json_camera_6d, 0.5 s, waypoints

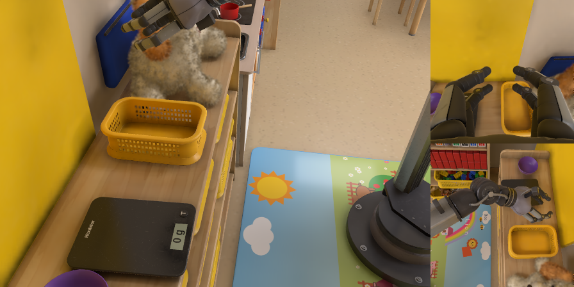R -140 -212 746, -85 30 43, 16 -64 75, 37, tips 18 -27 147, 18 27 146, -18 27 146, -18 -27 146. Camera 1397, 0 -76 -65
{"arm": {"position": [-0.140, -0.212, 0.746], "rotation": [-0.497, -0.710, -0.499, 0.156, -0.638, 0.754], "gripper": 0.037, "thumb": [0.018, -0.027, 0.147], "index": [0.018, 0.027, 0.146], "middle": [-0.018, 0.027, 0.146], "ring": [-0.018, -0.027, 0.146]}}

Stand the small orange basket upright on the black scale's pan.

{"arm": {"position": [-0.141, -0.120, 0.825], "rotation": [-0.497, -0.710, -0.499, 0.155, -0.639, 0.754], "gripper": 0.037, "thumb": [0.018, -0.027, 0.146], "index": [0.018, 0.027, 0.146], "middle": [-0.018, 0.027, 0.146], "ring": [-0.018, -0.027, 0.146]}}
